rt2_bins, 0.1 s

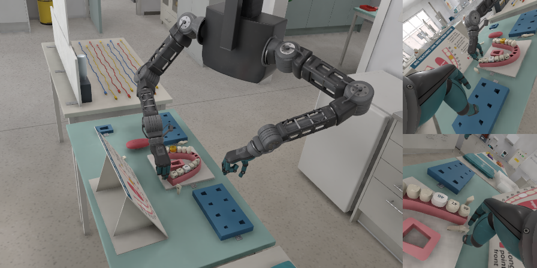R 475 -22 43, -2 -3 -100, 48 88 -4, 16, tips 14 25 124, 15 68 125, 7 44 75, -10 41 66. L 414 272 174, 1 0 -100, -51 86 -1, 29, tips 15 -16 125, 15 -76 126, 7 -44 75, -10 -40 66. Base. Camera 1443 750 1082, -71 -44 -55, -58 81 9

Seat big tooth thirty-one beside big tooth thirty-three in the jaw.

0 128 128 126 128 128 127 213 128 128 128 128 128 128 128 128 128 128 128 128 128 128 128 128 128 128 178 128 128 128 128 128 128 128 128 128 128 128 128 128 128 128
